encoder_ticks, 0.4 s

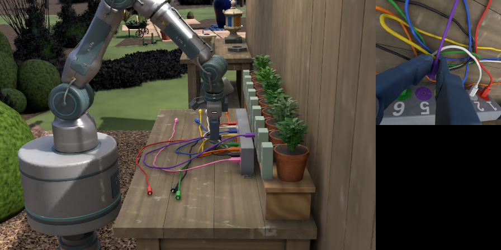R joints 10 25 112 18 46 -19, 520 -30 56, 1 23 -97, 7 97 23, 12. Torso joints 106. Base. Camera 425 -1588 610, 0 95 -31, 100 -1 -3
2162,2327,3324,2257,2573,1829,12,106,0,0,2048

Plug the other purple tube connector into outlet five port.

2163,2331,3324,2256,2567,1827,0,106,0,0,2048
